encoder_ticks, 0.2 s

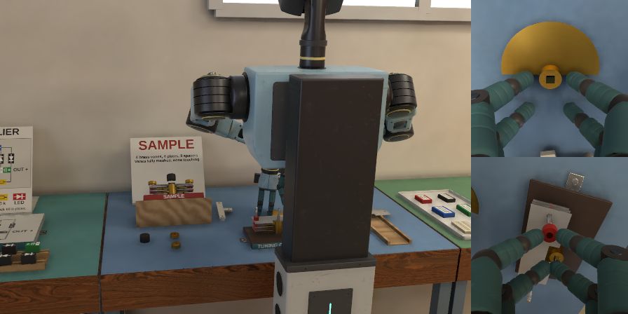R joints 60 33 -92 127 -120 86 79, 284 -38 109, -2 9 -100, -96 -26 0, 10, tips 18 -13 130, 19 14 130, -19 7 128, -19 -6 128. L joints 73 3 -110 66 -102 69 -126, 461 -5 19, 2 8 -100, -96 28 0, 31, tips 19 24 131, 19 -23 131, -19 -23 131, -19 23 131. Torso joints 758. Base. Camera -1187 435 666, 95 -19 -26, -19 -98 2
2733,2423,1003,3488,682,3021,2942,10,18,-13,130,19,14,130,-19,7,128,-19,-6,128,2873,2077,801,2802,885,2831,615,31,19,24,131,19,-23,131,-19,-23,131,-19,23,131,758,0,0,2048

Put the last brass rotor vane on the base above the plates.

2725,2420,995,3477,670,3012,2938,0,18,-6,128,19,2,126,-19,0,125,-19,1,126,2873,2078,800,2806,885,2831,617,3,19,13,131,19,-11,131,-19,-11,131,-19,11,131,757,0,0,2048
